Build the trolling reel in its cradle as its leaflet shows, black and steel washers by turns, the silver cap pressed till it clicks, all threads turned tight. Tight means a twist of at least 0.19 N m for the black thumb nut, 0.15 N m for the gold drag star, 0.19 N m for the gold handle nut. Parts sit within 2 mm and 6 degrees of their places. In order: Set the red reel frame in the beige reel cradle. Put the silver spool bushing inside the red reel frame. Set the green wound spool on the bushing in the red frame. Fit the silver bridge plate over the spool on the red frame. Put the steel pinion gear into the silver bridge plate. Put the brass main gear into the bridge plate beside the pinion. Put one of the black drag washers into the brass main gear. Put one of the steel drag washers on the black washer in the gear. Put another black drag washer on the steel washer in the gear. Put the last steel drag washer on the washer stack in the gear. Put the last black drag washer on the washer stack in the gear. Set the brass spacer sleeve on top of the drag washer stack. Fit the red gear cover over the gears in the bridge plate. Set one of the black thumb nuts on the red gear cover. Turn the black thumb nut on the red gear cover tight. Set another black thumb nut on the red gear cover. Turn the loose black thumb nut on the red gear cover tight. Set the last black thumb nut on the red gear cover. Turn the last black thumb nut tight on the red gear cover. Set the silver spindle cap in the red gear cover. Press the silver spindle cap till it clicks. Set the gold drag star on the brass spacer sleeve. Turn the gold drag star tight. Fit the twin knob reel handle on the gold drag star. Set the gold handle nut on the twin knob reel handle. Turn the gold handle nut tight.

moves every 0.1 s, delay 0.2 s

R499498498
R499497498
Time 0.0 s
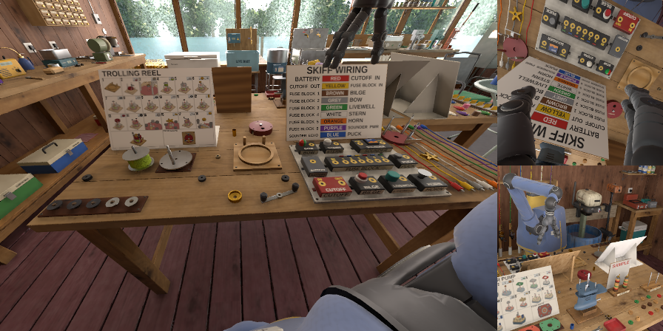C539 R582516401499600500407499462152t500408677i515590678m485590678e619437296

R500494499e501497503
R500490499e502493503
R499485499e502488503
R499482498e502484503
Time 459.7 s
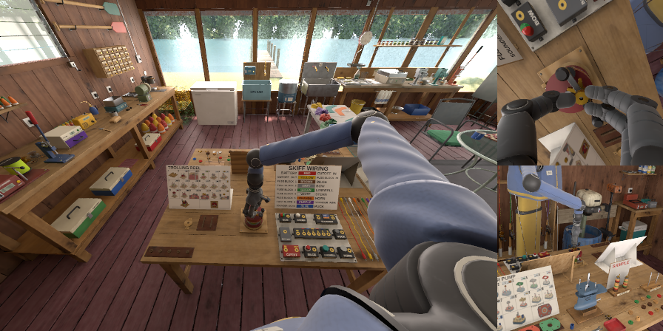C539 R508697392500600500443500418014t500481658i515517660m485519660e605566384

R498498499500450500500t500498500i500502500
R499498498500450500500
R499498499500451500500t500504501i500497500m500496499e496491502
R499498498500451500500t500505501i500495501m500494500
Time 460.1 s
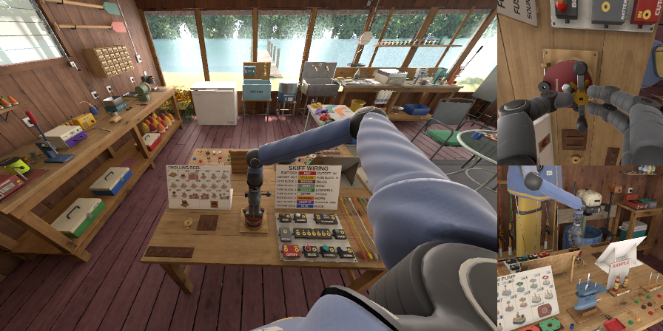C539 R508697392500600499506499400020t500478658i515520660m485521661e604563385

R498498498500452500500e493489503
R499499498500466500500t500502499i500499499m500498499
hold
Rt500502498i500500498
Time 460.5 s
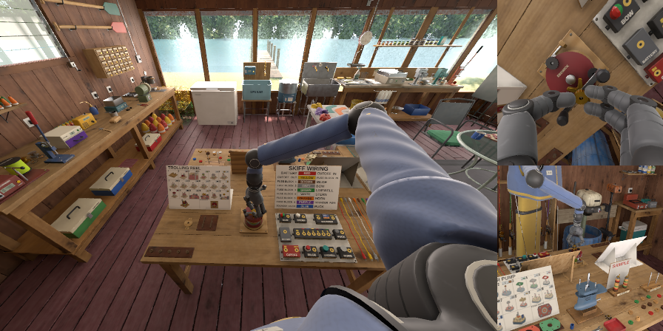C539 R508697392501600500568499427013t500481659i515516661m485517661e601559386

Rt500504498i500498499m500497498
R500499498501501500500
R500499499501517500500i500497499m500496498
R500499499500537500500t500505498
R501499499500548500500i500497499m500495498e507511497
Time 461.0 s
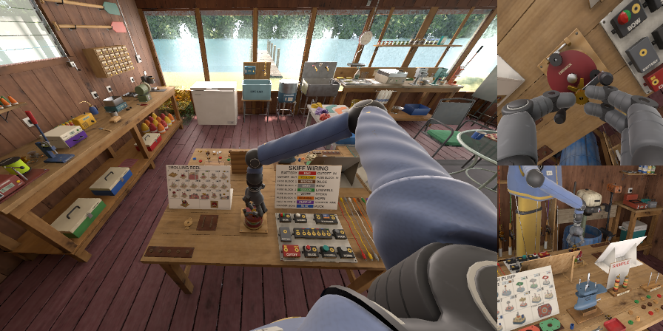C539 R508697392500600500572500430013t500482658i515516659m485517660e601558386

R501499499500550500500t500506498i500496499
R500499499500550500500
R500499498500549500500t500506497i500496498m500494497e506510497
R500499498500549499500t500503499i500498499m500497499
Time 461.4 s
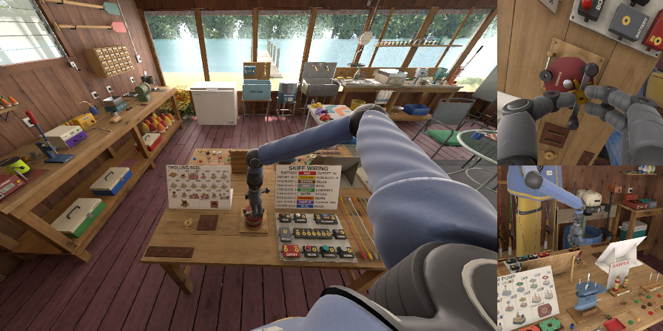C539 R508697392500600500519500402013t500482658i515516659m485518660e603562385

R500499498500550499500t500499500i500500499m500500499
R500499499500528500500t500498500i500502500m500502500
R499499499500490500500t500497500i500503500m500503500e501498500
R499499499500462500500t500497500i500504500m500503500
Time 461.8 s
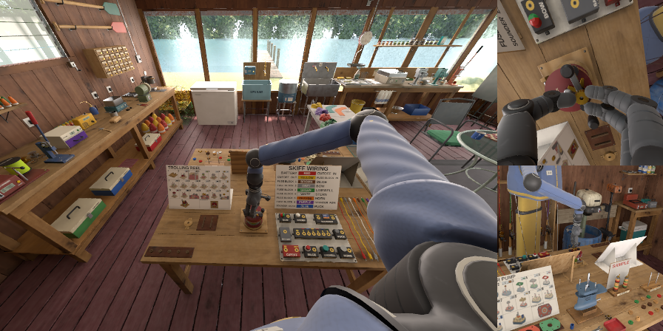C539 R508697392501600500450500413013t500482658i515516660m485518660e605566384

R498498499500452500500t500497500i500503500e495489503
R498498499500450500500
R498498498500450500500i500501501
R499499498500451500500t500506501i500496501m500495500e497491502
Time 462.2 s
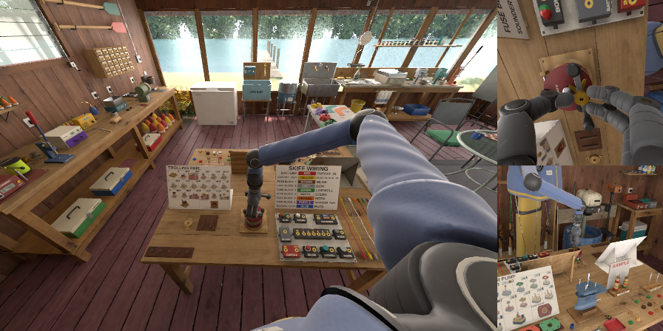C539 R508698392501600500484500401020t500479658i515520659m485521660e604564385

R499499498500451500500
R499498499500460500500t500505500i500495500m500495500
R500498498500495500500t500501498i500499499m500500499
R501499498500531500500m500499498e505506498
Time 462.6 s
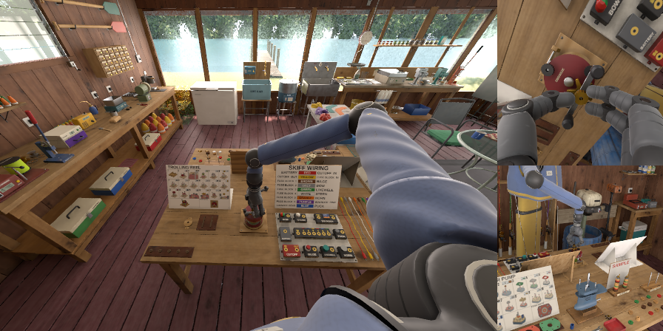C539 R508697392501600500553499415014t500481659i515518660m485518660e601559386

R501499498500548500500t500504498i500497499m500496498
R500499499501550500500t500503499i500498499m500497499
R500500499501550500500t500504499e506511497
R500500499500550500500t500503499
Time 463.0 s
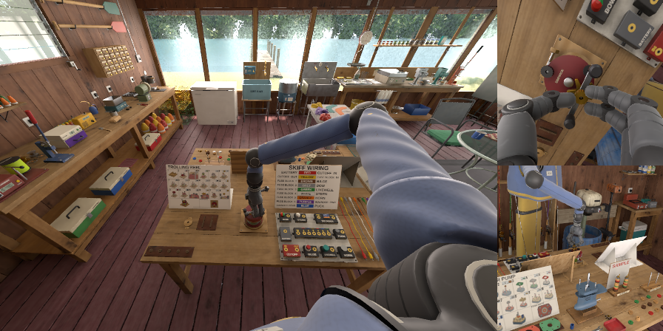C539 R508696392501600500532499405013t500482658i515516660m485518660e602560386

R500500499500549500500t500501500i500499500m500499500
R500500499500546500500t500499500i500501500m500501500e505511497
R500499499500518500500t500497500i500502500m500502500
R499499499500480500500t500496500i500503500m500503500
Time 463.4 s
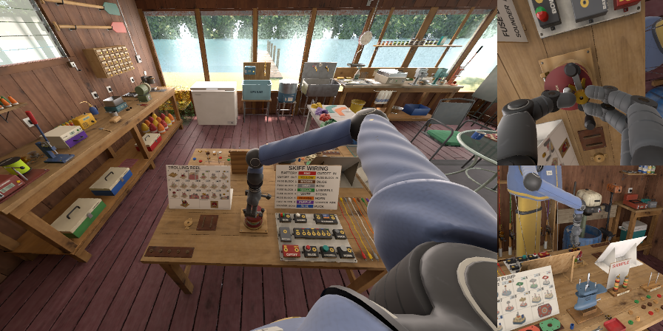C539 R508697392500600500462500408013t500482658i515517660m485518660e605565385

R498499499500456500500e497492502
R498498499500450500500i500503500
R498498499500450500500i500502500
R499498498500451500500e496491502
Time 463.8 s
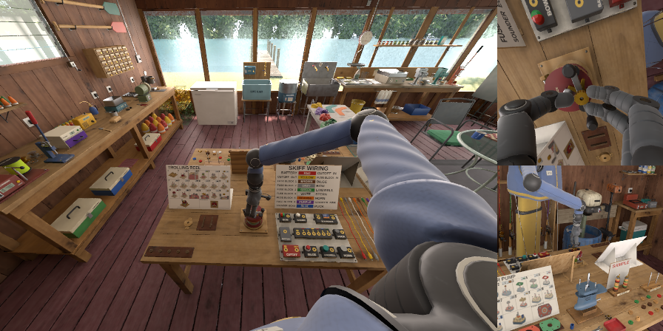C539 R508698392500600500472500404019t500478658i515519660m485520660e604565385

R499498498500451500500t500506500i500495500m500495500
R499498498500451500500t500505500i500495500
R499499499500469500500t500504500i500495500m500495500
R500499499500507500500t500501499i500500499m500499499e503502499
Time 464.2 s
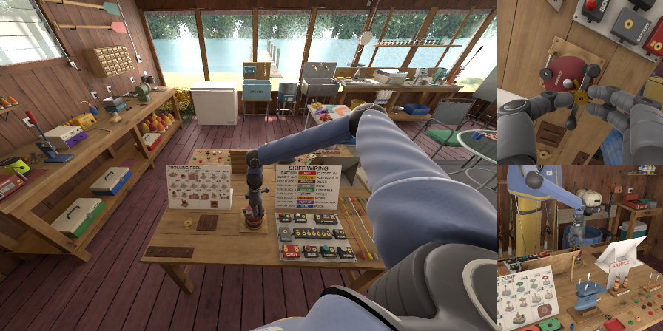C539 R508697392501600499542499409018t500479658i515520660m485520660e602560386

R500499499501538500500i500500499
R501499499501550500500t500504499i500498499m500496498e507510497
R501499499500550500500t500504498i500497499
R500499498500550500500m500495498
